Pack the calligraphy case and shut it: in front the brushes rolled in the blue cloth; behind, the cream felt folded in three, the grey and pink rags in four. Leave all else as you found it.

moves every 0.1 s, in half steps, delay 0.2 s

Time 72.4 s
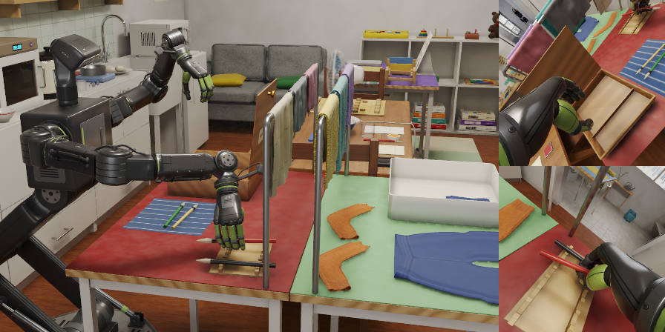C517 R494671628517598500501500400000t515545622i520554625m504551624r488549622l473562609e413618628 L453607794500600500416500554050t515486624i521421626m504420626r488420622l472419609e406609856

R462492532502482502500i500488495m500497498r500499500
R461494538500482502500
R463496541500480502500
R465496541502480502500m500497499
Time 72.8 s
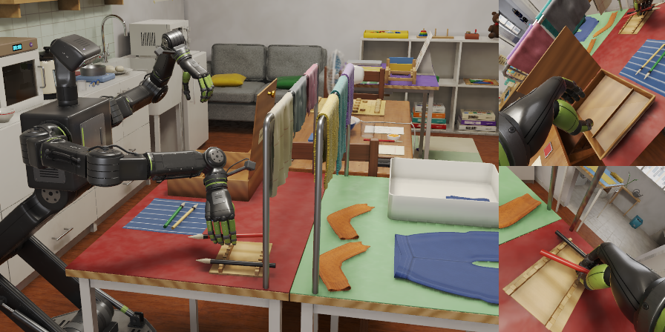C517 R488670634516599502512500401000t515545622i520554625m504551624r488549622l473562609e408617622 L453607794500600500416500554050t515486624i521421626m504420626r488420622l472419609e406609856

R467498543502478500500
R469498544500478500500
R473500544500478502500
R474500546500476502500
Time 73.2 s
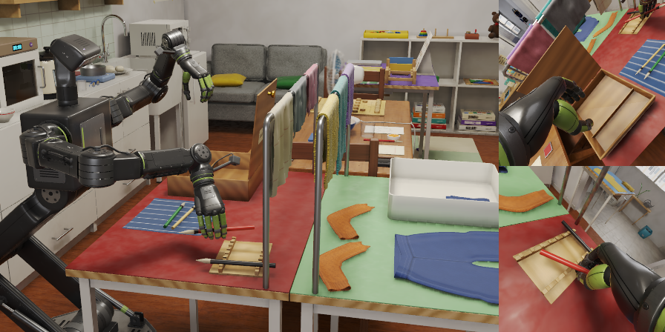C517 R481670644515599504528500404000t515545622i521553625m504550624r488549622l473562609e405616619 L453607794500600500416500554050t515486624i521421626m504420626r488420622l472419609e406609856

R474500548500476500500
R474498550502478500500
R476500551502478500500
R478500551500476500500
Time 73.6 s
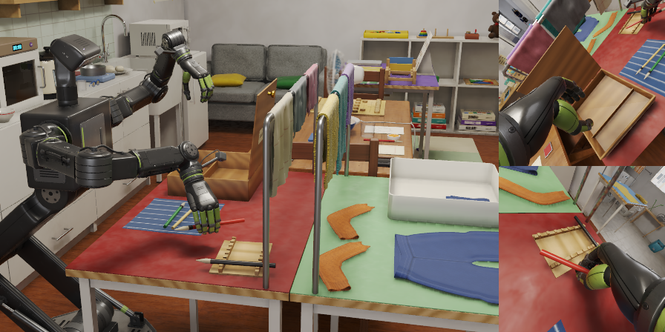C517 R474670656514599507545500411000t515545622i521553625m504550624r488549622l472562609e404616619 L453607794500600500416500554050t515486624i521421626m504420626r488420622l472419609e406609856

R478500551500476502500
R478500551500478502500
R478500551500478500500
R478502551502478500500
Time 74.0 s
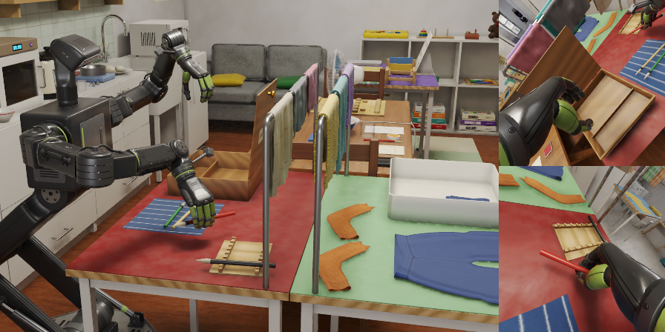C517 R470670666512599508559500419000t515545622i521553625m504550624r488549622l472562609e406616620 L453607794500600500416500554050t515486624i521421626m504420626r488420622l472419609e406609856

R478502551502476500500e510492512
R476502549500476500500e512492514
R476500549500478500500e511498510
R474500548500478502500
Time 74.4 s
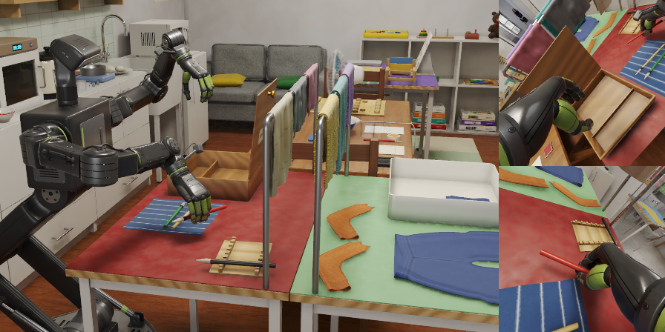C517 R465671679510599510573500432000t515545622i521553625m504550624r488549622l473562609e408615622 L453607794500600500416500554050t515486624i521421626m504420626r488420622l472419609e407609856

R474502546500478502500
R472502546502478500500
R472502548502478500500
R472502546500480500500
